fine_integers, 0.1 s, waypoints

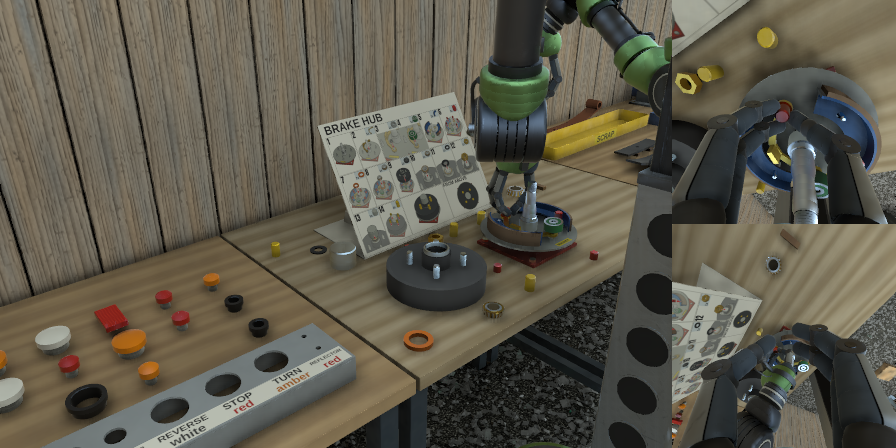R 379 -259 283, 0 0 -100, -80 -60 0, 18, tips 0 -18 145, 12 17 147, -12 17 146. L 313 -104 70, 6 8 -99, -51 -85 -10, 4, tips 0 13 145, 12 -13 147, -12 -4 145. Base. Camera -429 914 618, 73 -54 -43, -61 -79 -5
37886,-25903,28306,28119,-13957,9,1753,0,-1779,14523,1152,1717,14692,-1152,1653,14612,31250,-10432,6982,-29332,8104,-541,428,0,1259,14523,1151,-1310,14715,-1152,-447,14484,0,0,0

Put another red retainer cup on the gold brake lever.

37816,-25815,28354,28119,-13957,24,1804,0,-1786,14520,1152,1705,14696,-1152,1613,14605,31256,-10429,6964,-29328,8102,-546,553,0,1446,14514,1152,-1335,14688,-1152,-601,14481,29,54,1
